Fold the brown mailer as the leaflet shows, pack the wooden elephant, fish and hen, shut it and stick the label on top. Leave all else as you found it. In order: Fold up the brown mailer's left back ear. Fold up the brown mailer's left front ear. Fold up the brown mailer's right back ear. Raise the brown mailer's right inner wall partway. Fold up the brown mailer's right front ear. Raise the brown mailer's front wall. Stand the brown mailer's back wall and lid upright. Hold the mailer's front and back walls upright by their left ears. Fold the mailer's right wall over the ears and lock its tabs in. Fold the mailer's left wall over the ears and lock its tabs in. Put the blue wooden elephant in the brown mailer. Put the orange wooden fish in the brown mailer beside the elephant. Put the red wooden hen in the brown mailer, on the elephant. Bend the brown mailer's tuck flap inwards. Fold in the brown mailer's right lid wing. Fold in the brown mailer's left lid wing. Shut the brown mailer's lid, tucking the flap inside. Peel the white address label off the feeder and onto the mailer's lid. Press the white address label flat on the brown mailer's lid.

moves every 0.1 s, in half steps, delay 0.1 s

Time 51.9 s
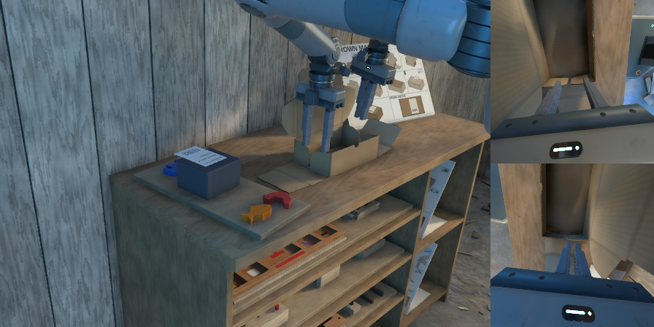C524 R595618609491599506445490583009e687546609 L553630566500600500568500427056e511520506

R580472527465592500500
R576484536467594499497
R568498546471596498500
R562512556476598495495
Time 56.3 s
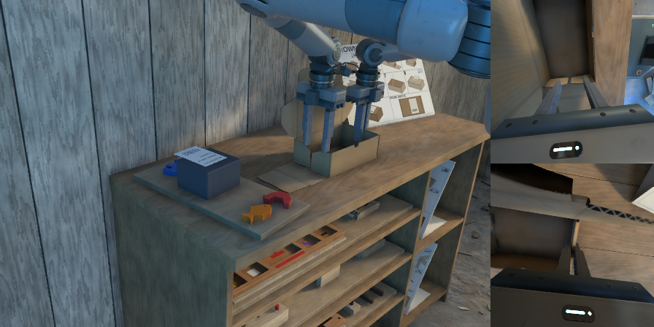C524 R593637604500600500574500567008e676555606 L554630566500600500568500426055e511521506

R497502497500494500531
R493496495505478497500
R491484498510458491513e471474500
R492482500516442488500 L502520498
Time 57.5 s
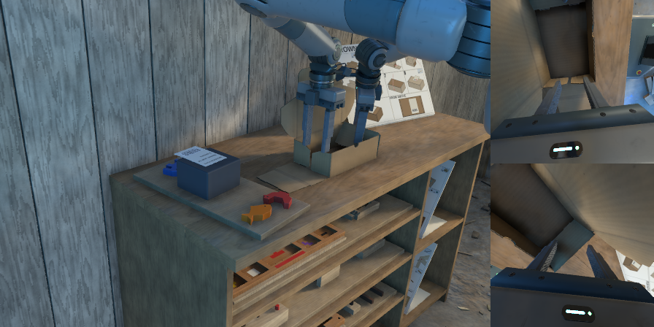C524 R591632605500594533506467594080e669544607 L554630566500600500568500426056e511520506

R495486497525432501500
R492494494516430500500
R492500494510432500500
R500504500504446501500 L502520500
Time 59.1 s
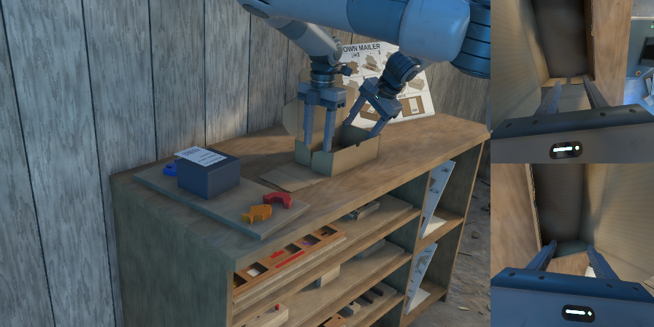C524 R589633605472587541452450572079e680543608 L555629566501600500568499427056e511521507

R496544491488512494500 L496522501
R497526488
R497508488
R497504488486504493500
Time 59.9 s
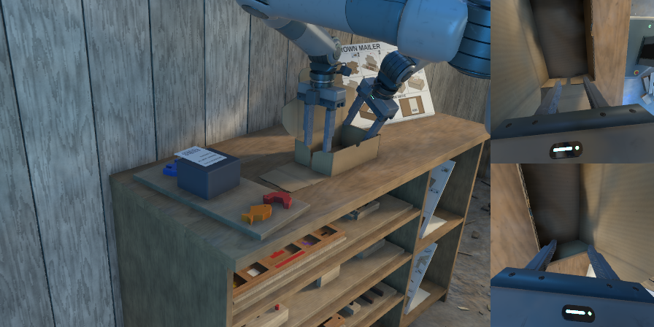C524 R589633604477588542456452575080e676543608 L555630567501600498568498426055e511521506

hold
hold
hold
R498490498
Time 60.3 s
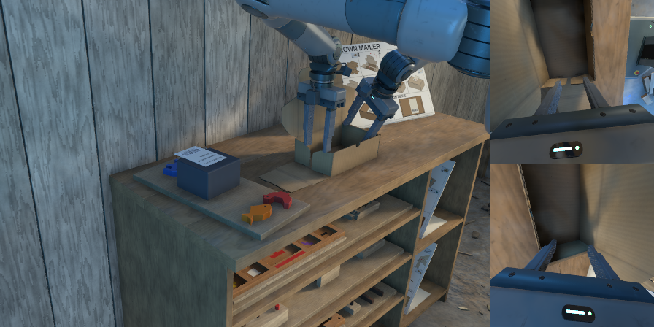C524 R588633604477588541456453576080e677543608 L554630567501600499568498426055e511521506

R498476502496504499500
R504470507496526499500e485484499
R510474510496552499500e466490495 L495514497502498502505
R515488511491572498500 L487488495502494502500
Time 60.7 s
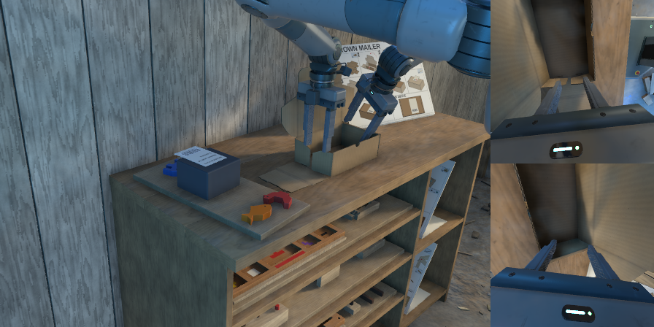C524 R589630605480589541461454580079e676541608 L554630567501600499568499426056e511521506

R517498512487580497500 L475462489502486502482
R517508511479582499500 L464452477502464502500
R515512503471580500500 L462456459502440502478e472464457
R513518495464578504500 L458472444500420502500e468472452
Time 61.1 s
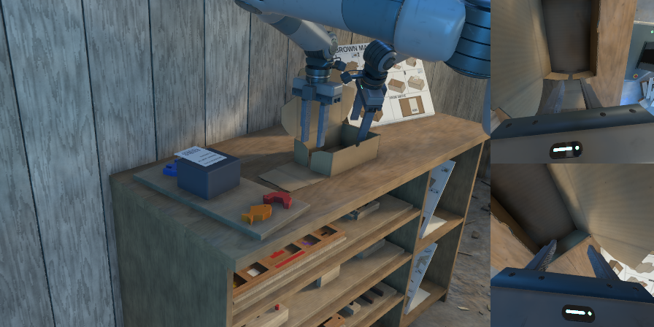C524 R591630607498593538498462593079e670543607 L550625565500600500576500435025e509518503

R508522492461578507496 L455488436500412500489e465482446
R506526490461578511500 L448500436500408500500e465490444
R504526491467578516483 L442508435500406498500e464496441
R506524490469578517500 L437516439500406500500e458522434
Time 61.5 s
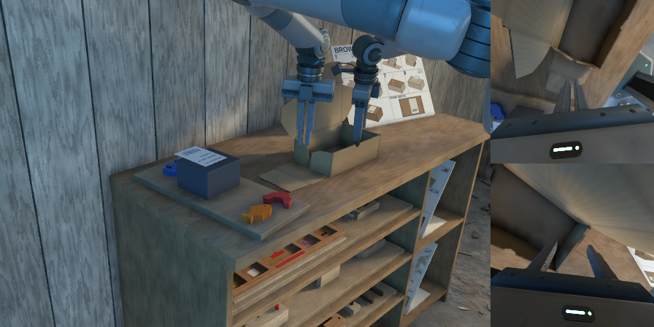C524 R592633606506598516540483590061e670548606 L542623555500600500597500478008e503513494

R506522490473576518461 L431524442500406500500e454542426
R505514493480556513500 L429530442498408500500
R503508495490532509472 L426534445500408500491
L431542448500410500500
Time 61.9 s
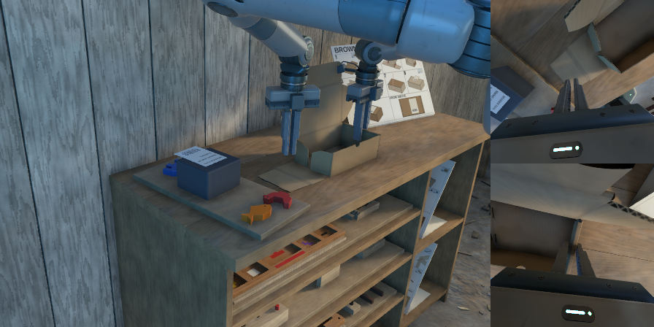C524 R593636605501600501572499570009e676554606 L531627546500600500596500529008e496517482

L436552455500418500500
L456576467500442500500
Re498504498 L473594480e493580489
R502508500 L490590490
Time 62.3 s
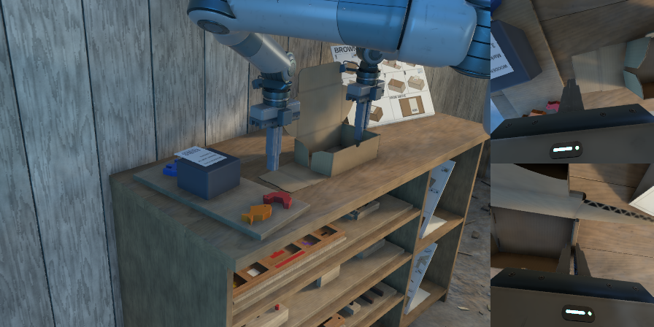C524 R593636605500600500574500567008e678555606 L521639539500600500575500566000e491527473

R502512500 L497570497
L513540511
L528518522
L528494524
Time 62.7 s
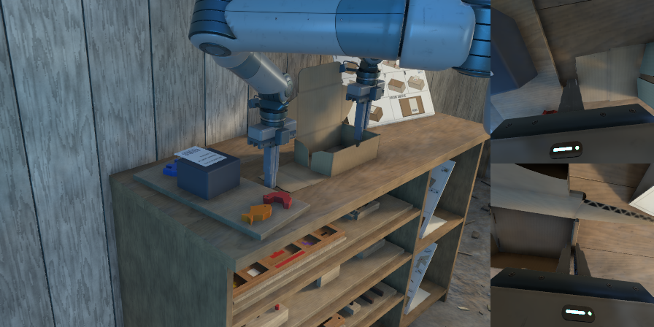C524 R593637605500600500574500567008e677555606 L522647540500600500574500568000e492533474

L520480518500500500500
L518464516
L523450519
L533442527
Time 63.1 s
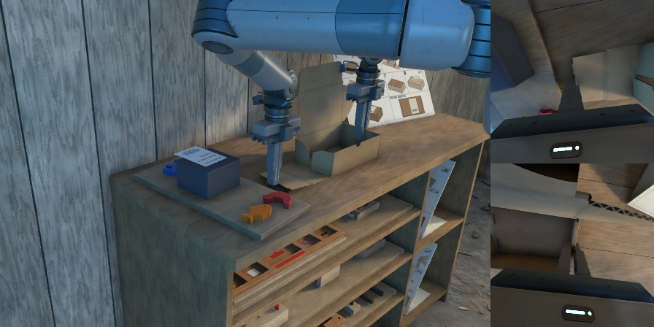C524 R593637606500600501574499567008e677555606 L523644541499600499573502568000e493533477

L541442534
R496514493 L538456532
hold
hold
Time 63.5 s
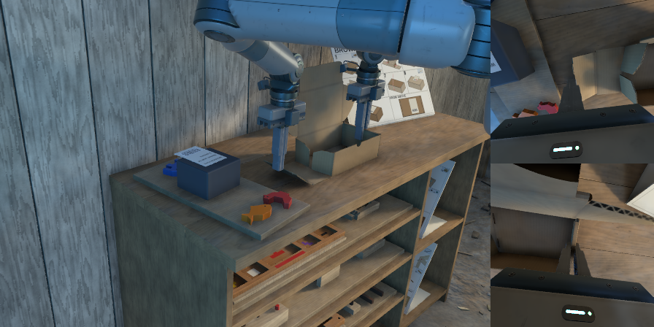C524 R594637606500600501574499567008e678555606 L527635544498600498573502568000e494528479

hold
hold
hold
L489514488508502492500e486508466
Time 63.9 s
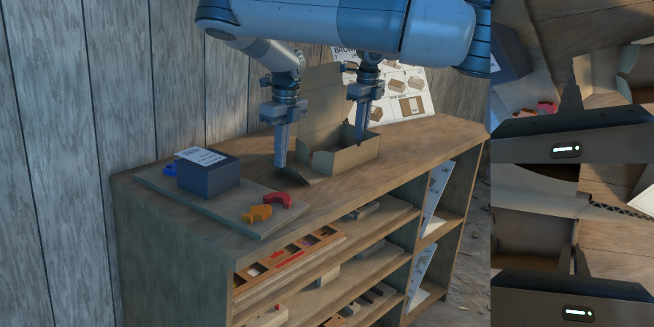C524 R594637606500600501574499567008e677555606 L527634545499600499573502568000e494527479

L469522472513502485500e471518427
L461542466520500479500e465532401
L467552471523500476500
L481550482520500479500
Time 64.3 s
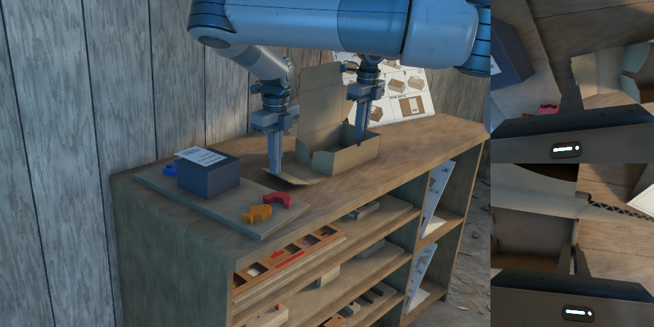C524 R594637606500600501574499567008e677555606 L524639542506600505574492567000e491530471

L497542495516500482500
L512524509520500479500
L523508521525500474500
L528488522526500471500
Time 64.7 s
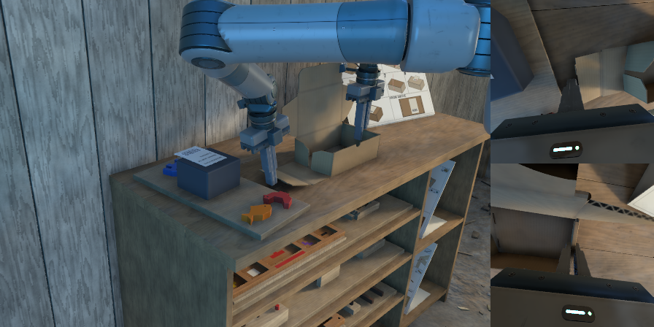C524 R593637606500600501574499567008e677555606 L523645541518597516572476566000e488536461

L526472523525500474500
L534468531518500481500
L544474539
L552486548e508500543
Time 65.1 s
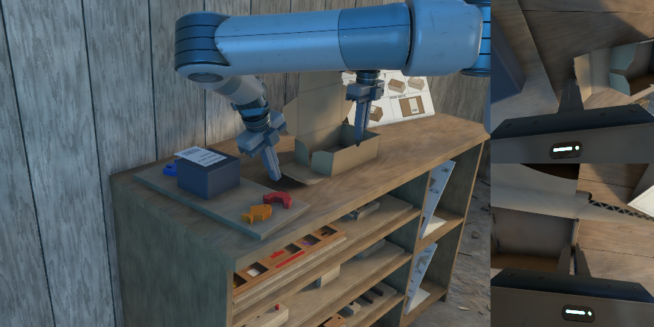C524 R593637605500600501574499567008e677555606 L527641545531591528567458561000e487540454

L551494546e511498555
L548486540
L543472535
L541454534502500498500
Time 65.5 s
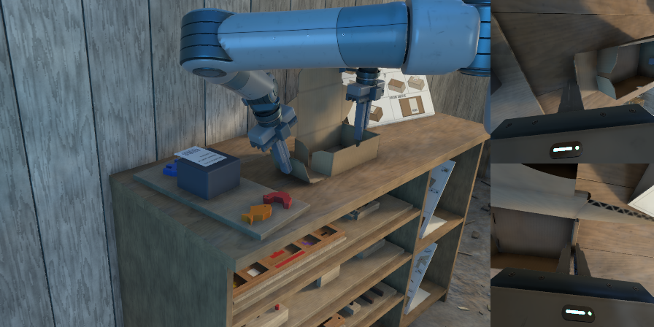C524 R593637606500600501574499567008e677555606 L534640551531591528567458561000e488540460

L543442537505500495511
L549444542510500490500
L554454547513500487540
L561470554513500487540e509508531
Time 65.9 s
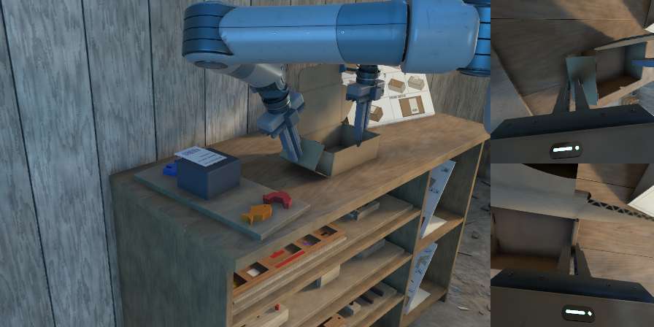C524 R593637606500600501574499567008e677555606 L541631558535588532565453559041e489538464

L564488557510500490529e516508552
L567500559503500497500e526506576
L564508557497500503515
L554512547487500515500
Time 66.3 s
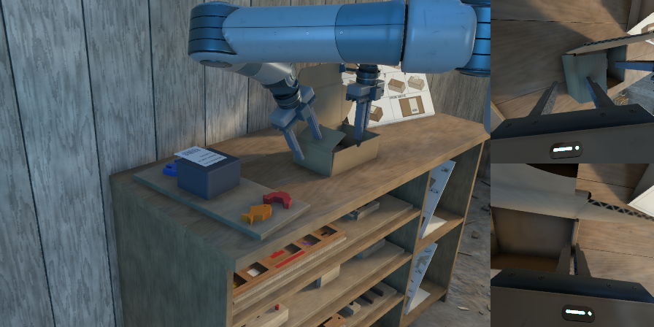C524 R593637606500600501574499567008e677555606 L551630567538586535563449558067e492538474

L541514536477500524495
L528514522472500531500
L518514514469500534496
L508516506469500536500e564460609
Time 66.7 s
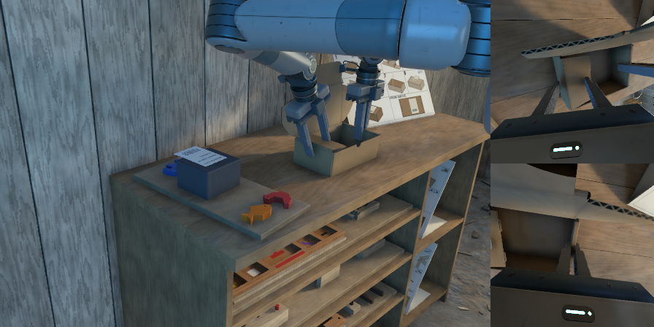C524 R593637606500600501574500567008e677555606 L557632572526594523569466563058e500533490

L500518500467500536495
L498518498467500536500
L498518498471500533476
L492520494479500525500
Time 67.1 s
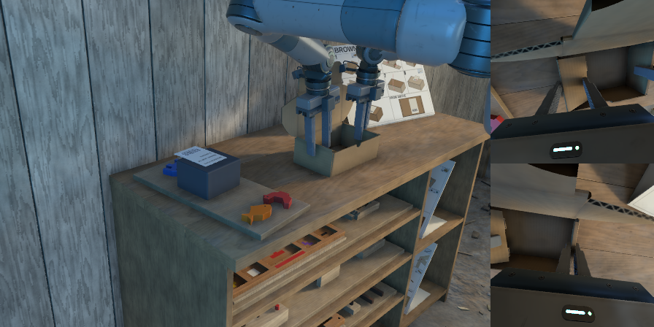C524 R593637606500600501574499567008e677555606 L556634571508600506573490567041e508529503

L497522497491500512478
L492526492
L496530493502500498491
L494532491502500498491
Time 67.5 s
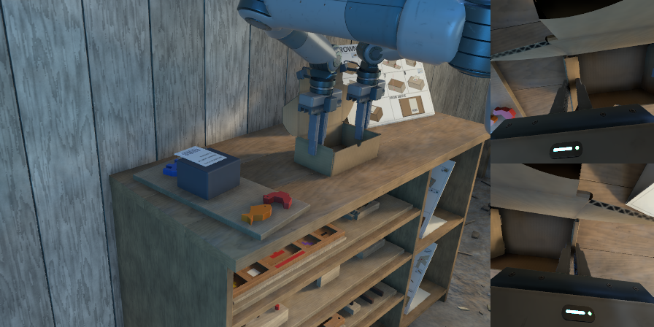C524 R594637606500600501574499567008e677555606 L554635570499600499574501567017e513527509

L494528491502500498492
L499524494502500498494
L499522496500498500495
hold
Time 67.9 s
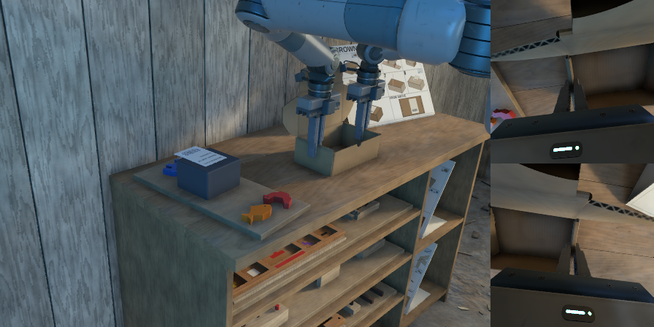C524 R594637606500600501574499567008e677555606 L553637569500600500574500567008e512528508

hold
hold
hold
hold
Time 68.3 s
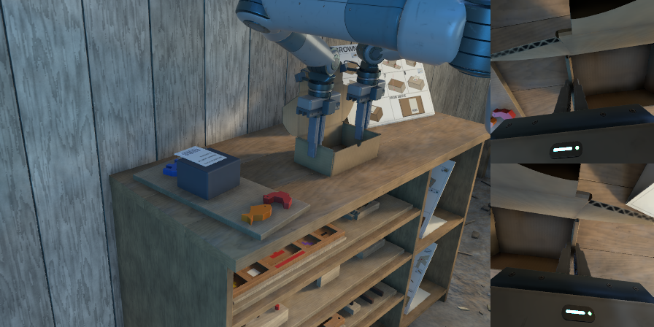C524 R594637606500600501574499567008e677555606 L553637569499600500574501567008e512528508

L502514500500500498518
L505508503500504500531
L503500505497522505500
L500484508494542512513e527482529
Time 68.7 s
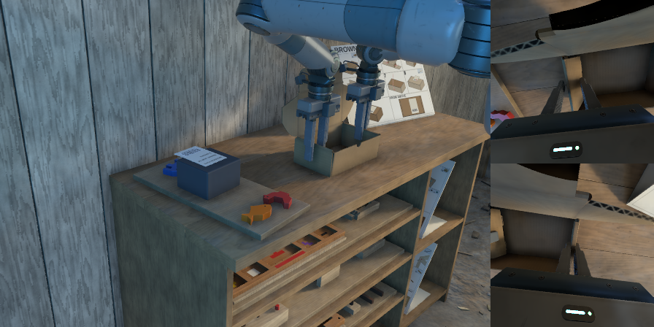C524 R593637606500600501574499567008e677555606 L554638570500600499575501566039e512530508

L499480506491558516500e535478535
L497482507490564521509e540476540
L495482503489566525500e542478540
L492482502490566529507e544474539
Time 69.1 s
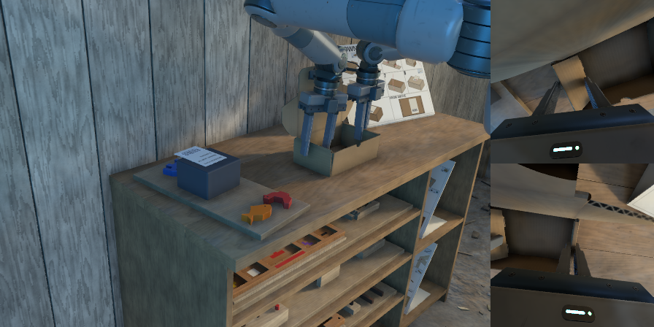C524 R593637606500600501574500567008e677555606 L554636571490599497591510541061e517526513

L491480498491564533500e548468540
L489480496494564536506e547462536
L491480496496564536500e540472530
L493480497499564533505e522492517
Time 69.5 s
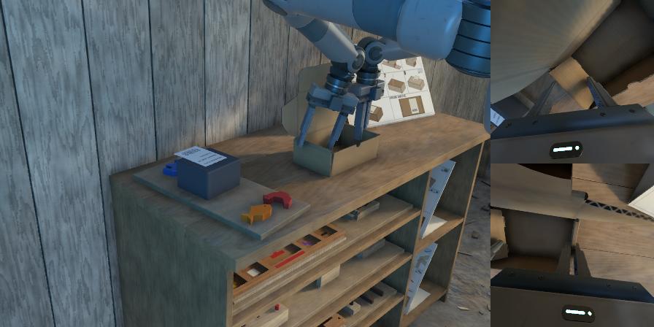C524 R593637605499600500574500567008e677555606 L553632572472596500596528506075e524521519

L498482500503566530500e512496509
L501486504504568526500e502496502
L505492505502570518500e485508489
L507498505502568510500e468516475
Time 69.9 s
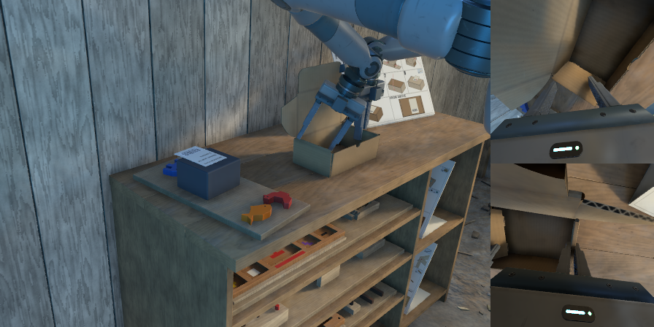C524 R593637605499600500574500567008e677555606 L553630572459590514586543472080e526518520

L500504500501554504500
L492506492500536502500
L488508491
L492510494500510500500
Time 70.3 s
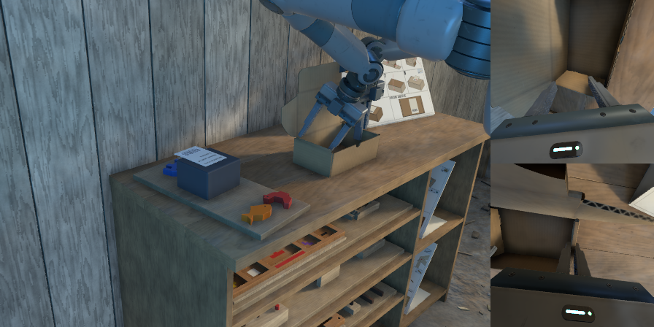C524 R593637605499600500574500567008e677555606 L553630572462589526574546450080e522520517

L492518494500508500500e485520489
L490526492498512500500e483534488
L490536492498514500500e475550481
L490540490498512502500e483550488
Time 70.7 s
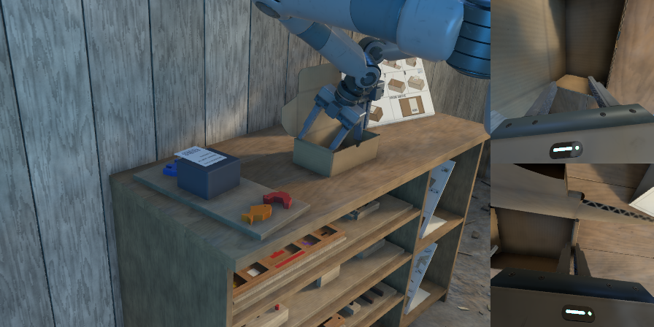C524 R593637605499600500574501567008e677555606 L553632572465589529571545446080e519522515

L490550492
L495558495496498499500
L500554500493490495500
L505552505492486494500
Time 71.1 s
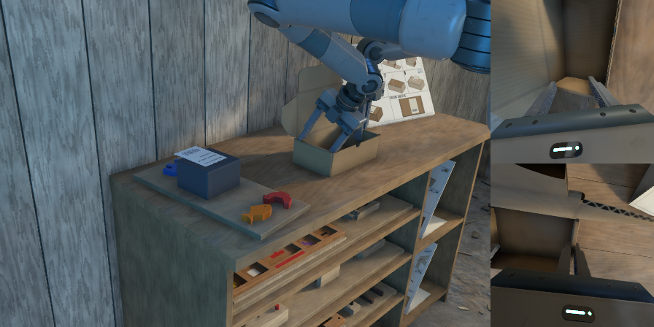C524 R593637605499600500574500567008e676554606 L552634572461586533566551445082e519527515

L507546505489486488500
L509538502489490486500
L509520502
L511504502
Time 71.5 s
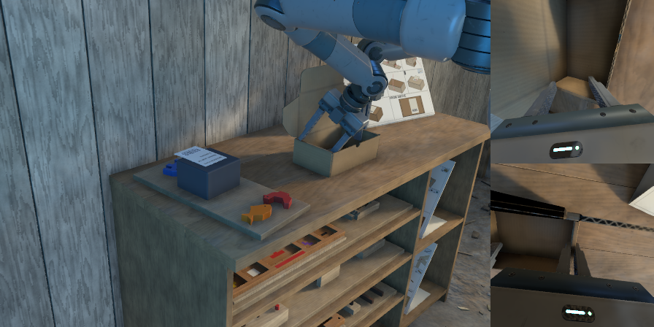C524 R593637605499600501574500567008e676554606 L553634573457585530569552450081e521528517

L509500504
L511500504
hold
L506504499
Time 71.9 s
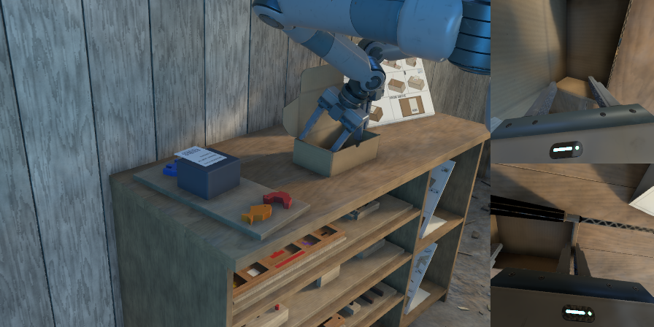C524 R593637605499600500574500567008e677554606 L554633574461588527571548448080e521527517

hold
hold
L502494498499498496500
R504512499500498498526 L499478496
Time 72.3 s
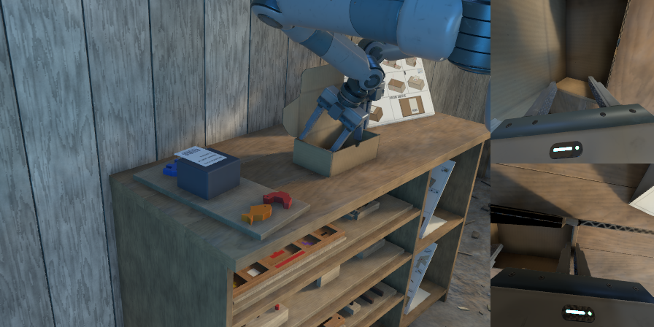C524 R593637605499600500574500567008e677554606 L554633574462588527571547448080e520527516

L497438495
R502502500500498500517 L492402492499496496500
R500454498 L482396475503482493500e474428467
R502410498 L470412458504464489500
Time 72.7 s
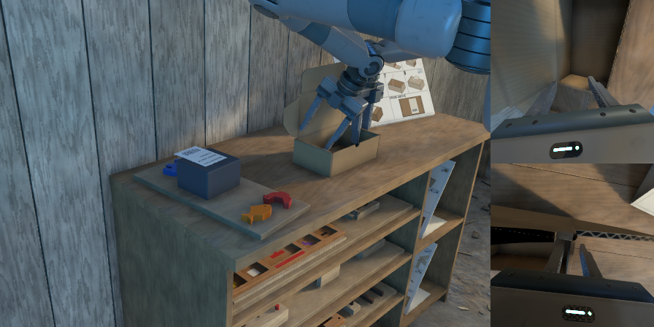C524 R593638606500600500574500568037e677555606 L553623573463589526573545449080e518522514

R502378502 L456440440505448485500
R505372505500496498504 L443460431504436481500
R511390512500476498500 L436474426505430478500
R518414514500450498500 L430480428505426478503
